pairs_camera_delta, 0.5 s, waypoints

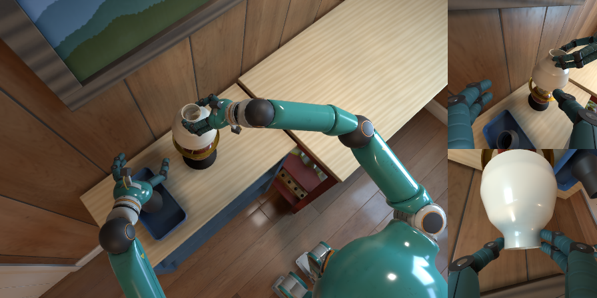R -88 -102 904, -74 -6 67, -39 85 -35, 54, tips 0 -36 145, 12 35 146, -12 35 147. L -214 34 825, 3 -62 78, 100 4 0, 100, tips 0 59 146, 12 -58 147, -12 -58 147. Base. Camera 1147, 0 -36 -93

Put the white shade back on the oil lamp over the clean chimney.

R: position x=+0 y=+20 z=+47 rotation rx=-0.1 ry=-0.1 rz=-0.1 grip=-14 thumb thumb_x=+0 thumb_y=+11 thumb_z=-2 index index_x=+0 index_y=-8 index_z=-1 middle middle_x=+0 middle_y=-9 middle_z=-1 | L: position x=+0 y=+0 z=+0 grip=+1 thumb thumb_x=+0 thumb_y=+0 thumb_z=+0 index index_x=+0 index_y=+0 index_z=+0 middle middle_x=+0 middle_y=+0 middle_z=+0 | base forward=+0 left=+0 turn_left=+0.0
